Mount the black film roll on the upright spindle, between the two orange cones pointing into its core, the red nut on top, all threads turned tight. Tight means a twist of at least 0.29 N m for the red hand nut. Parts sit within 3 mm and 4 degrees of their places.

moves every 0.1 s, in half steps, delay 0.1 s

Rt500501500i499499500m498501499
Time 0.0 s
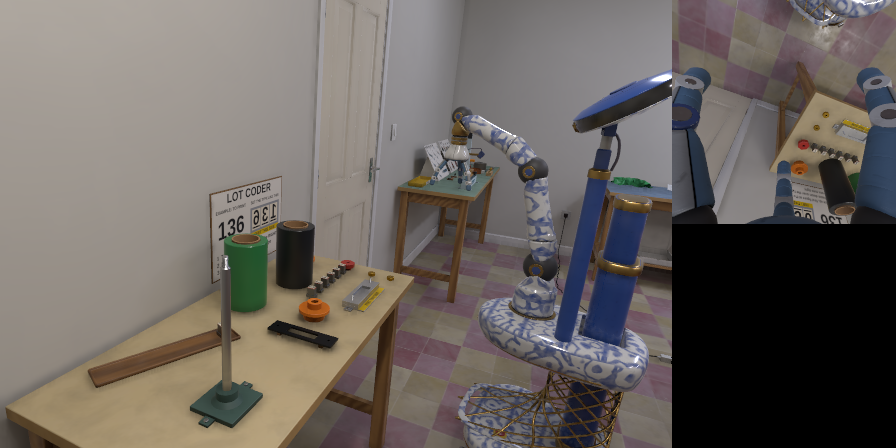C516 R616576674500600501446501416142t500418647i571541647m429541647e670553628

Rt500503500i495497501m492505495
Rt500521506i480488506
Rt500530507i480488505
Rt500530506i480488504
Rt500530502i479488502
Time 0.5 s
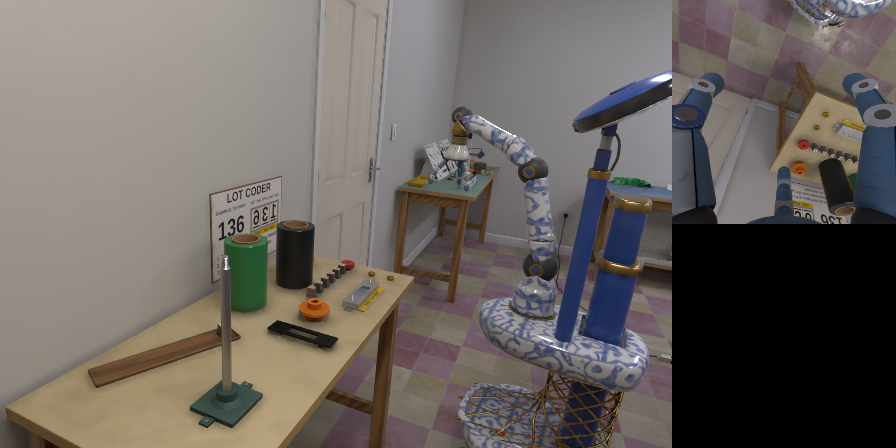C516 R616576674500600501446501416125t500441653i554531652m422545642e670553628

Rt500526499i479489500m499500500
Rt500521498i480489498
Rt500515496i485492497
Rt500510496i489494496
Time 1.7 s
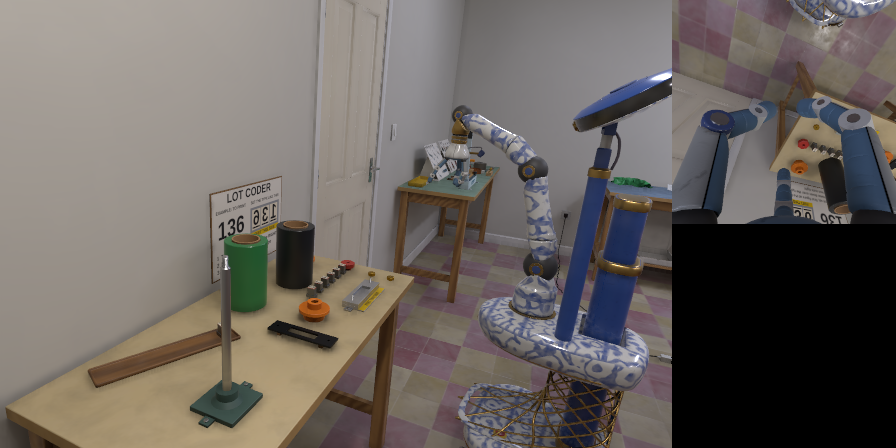C516 R616574674500600501446501416072t500483647i520512647m421546642e670551628

R500464500e500464500
R500456500e498460502
R500450500e496460503
R500450500e493460505
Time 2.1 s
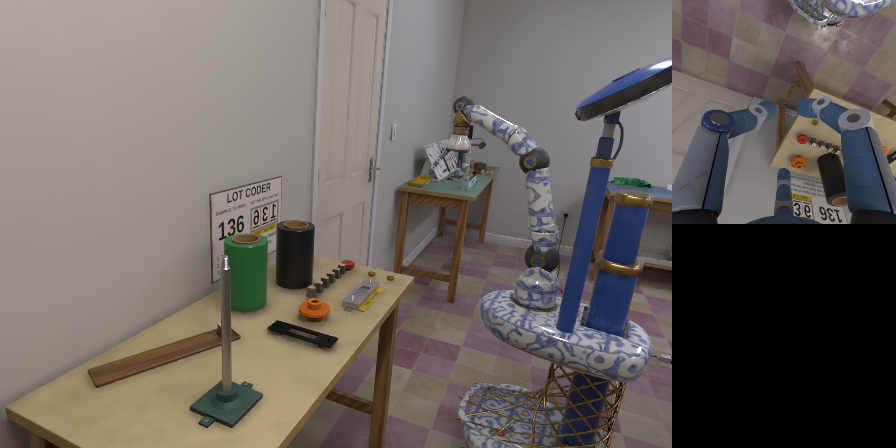C516 R616564674500600501446501416072t500483647i520512647m421546642e670543629

R500456500e498460502
R500460500e500460500
R500460500e500460500
R500462500e500460500
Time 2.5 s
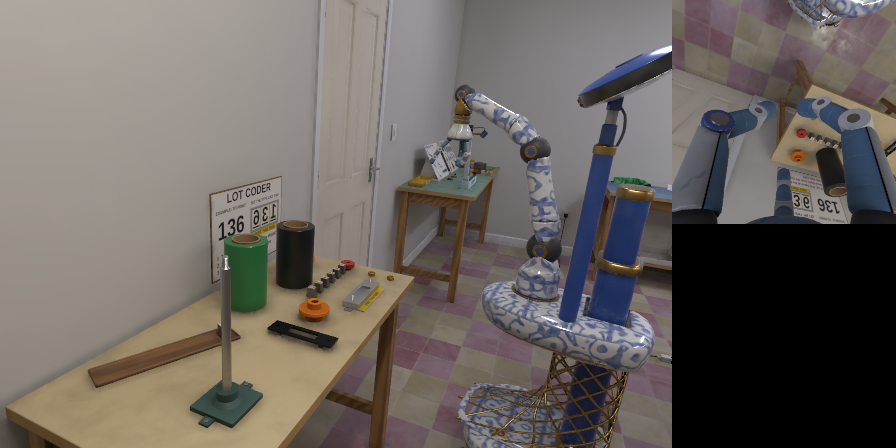C516 R616554674500600501446501416072t500483647i520512647m421546642e669534629

R500460500e500460500
R500460500e500460500
R500460500e500460500
R500460500e500460500
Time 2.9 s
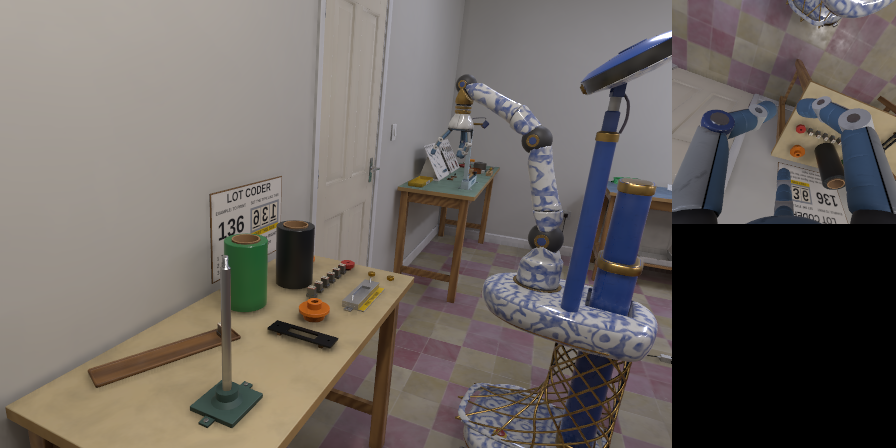C516 R615546674500600501446501416072t500483647i520512647m421546642e669525629

R500462500e502460498
R500460500e500460500
R502460500e500460500
R500460500e500460500
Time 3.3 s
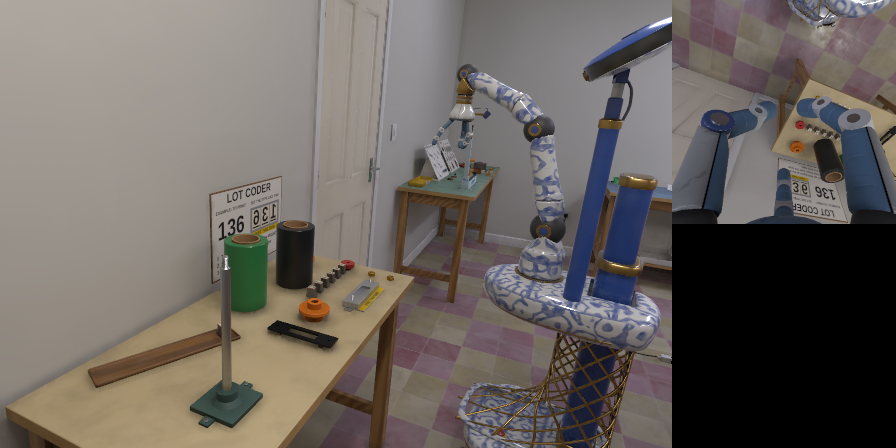C516 R616537674500600501446501416072t500483647i520512647m421546642e669516629

R500460500e500460500
R500460502e500460500
R500460500e500460500
R500462500e502460498
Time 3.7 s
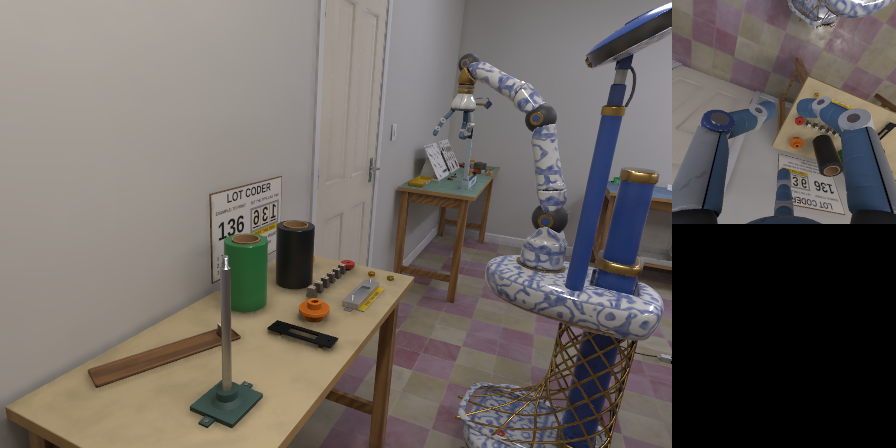C516 R615528674500600501447501416072t500483647i520512647m421546642e669507629

R500462500e502460498
R500460500e500460500
R500460500e500460500
R500460500e500460500
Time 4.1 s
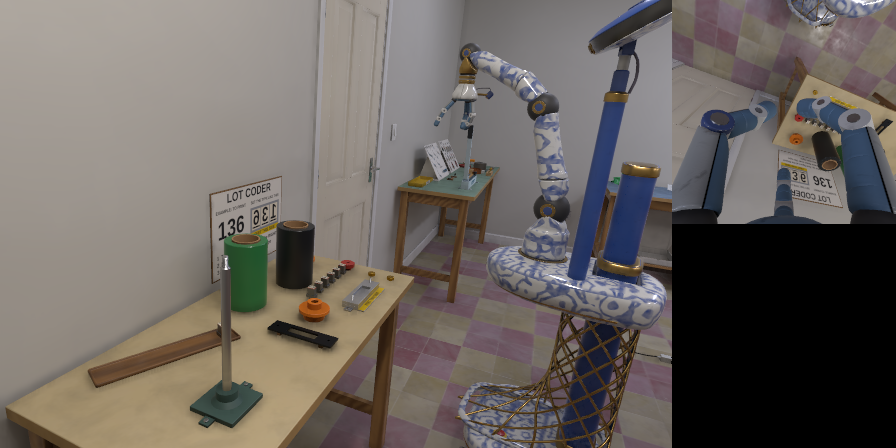C516 R615519674500600501446501416072t500483647i520512647m421546642e669498629

R500464500e502458498
R500472500e507458495
R502480500e506470497
R500490500e502488498
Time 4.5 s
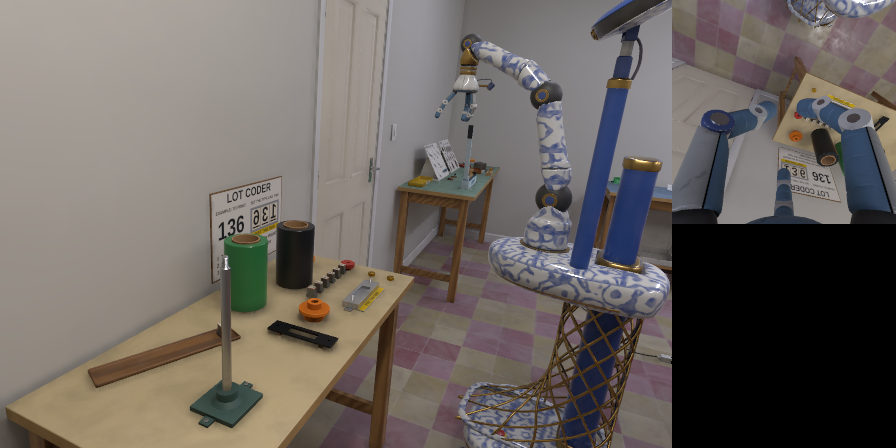C516 R616513674500600501446501416072t500483647i520512647m421546642e670490628

R500496500
hold
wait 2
B500501500
B500505500
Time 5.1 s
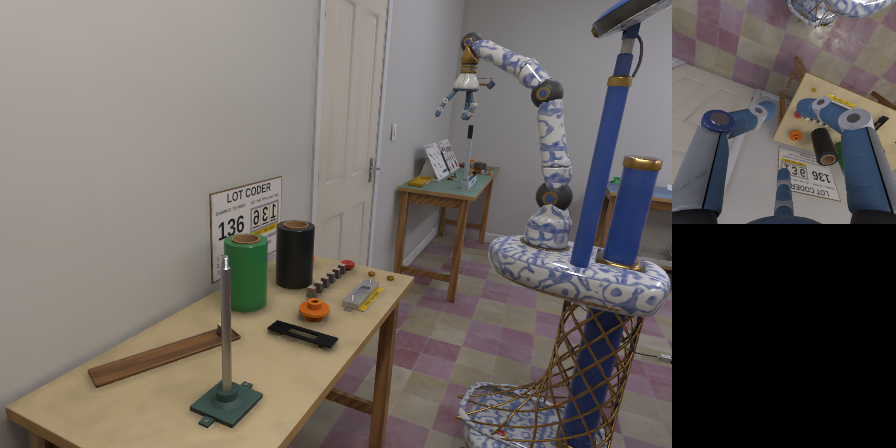C516 R616513674500600501446501416072t500483647i520512647m421546642e670490628

B501510500
B501515500
B501519500
B501524500
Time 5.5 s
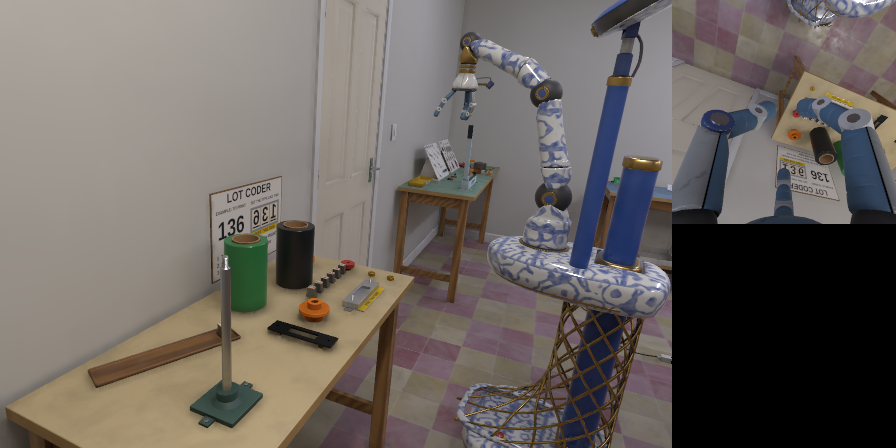C516 R613513670500600501446501416072t500483647i520512647m421546642e667490623

B502528500
B502533500
B502536500
B502540500
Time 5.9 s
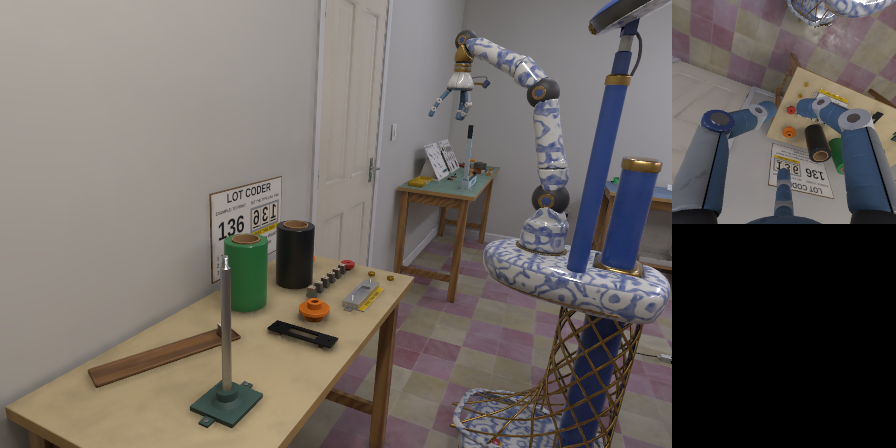C516 R605513659500600501446501416072t500483647i520512647m421546642e658490611

B502543501
B503546501
B503549500
B503551500
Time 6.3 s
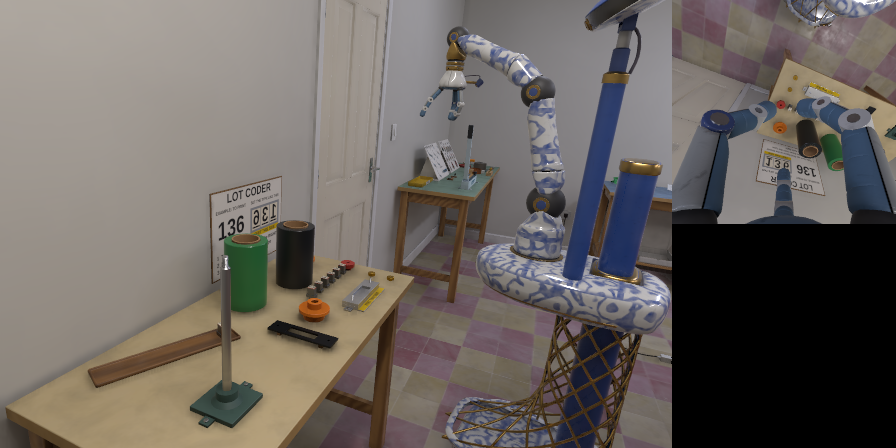C516 R594513643500600501447501415072t500483647i520512647m421546642e647490595

B503553500
B503553500
B503554500
B503555500
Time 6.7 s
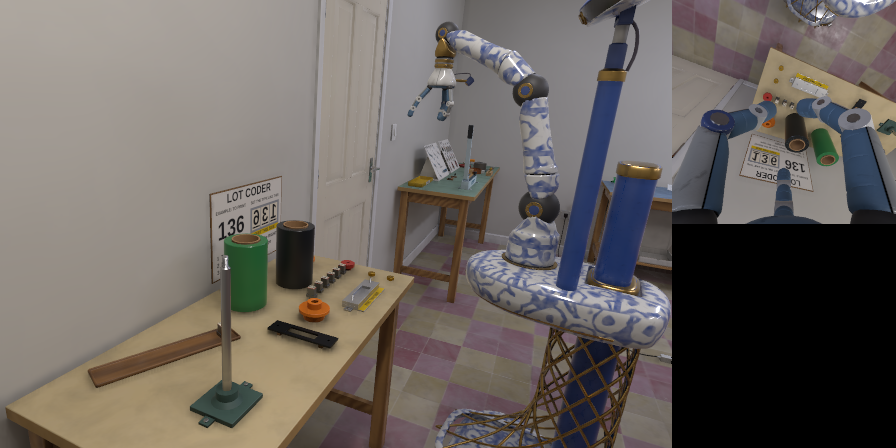C516 R580513624500600501447501415072t500483647i520512647m421546642e633490575

B503556500
B503555501
B503554501
B503553500
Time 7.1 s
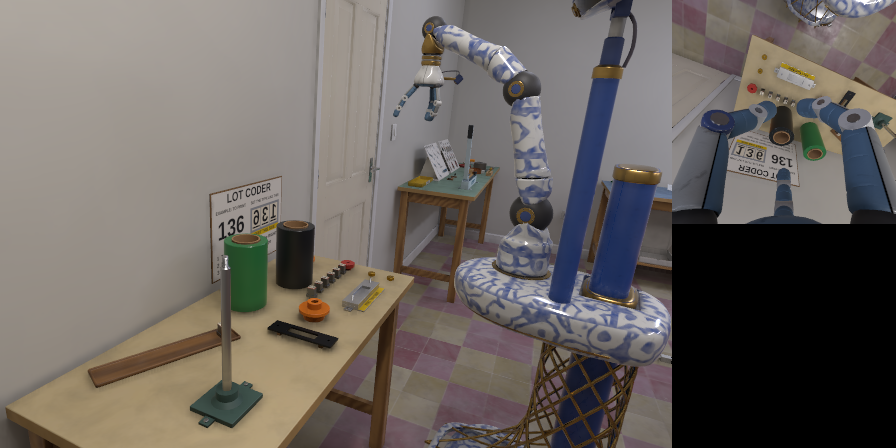C516 R566513603500600501447501415072t500483647i520512647m421546642e619490555

B503551500
B503549500
B503546500
B502544500
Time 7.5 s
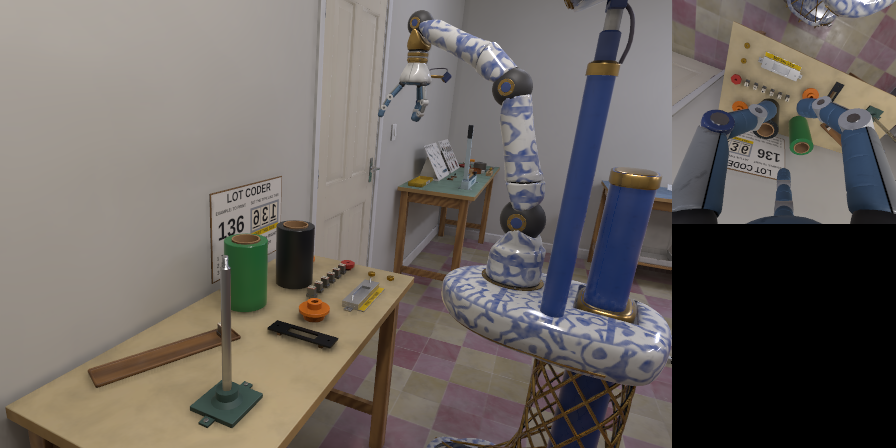C516 R553513585500600501447501415072t500483647i520512647m421546642e606490537

B502541500
B502537500
B502533500
B502529500
